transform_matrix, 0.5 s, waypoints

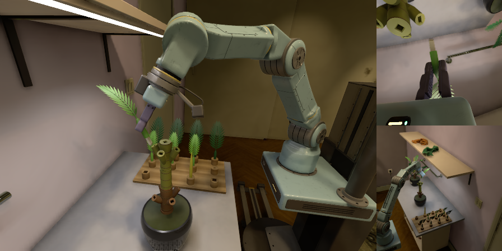R 615 433 1167, 44 24 -87, -21 96 17, 11. Base. Camera 470 763 1313, 13 -91 -38, -99 -15 3
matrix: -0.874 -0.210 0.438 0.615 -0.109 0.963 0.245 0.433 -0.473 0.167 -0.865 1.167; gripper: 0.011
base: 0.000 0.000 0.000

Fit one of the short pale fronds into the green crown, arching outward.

matrix: -0.875 -0.203 0.439 0.626 -0.103 0.965 0.241 0.392 -0.473 0.166 -0.866 1.147; gripper: 0.000
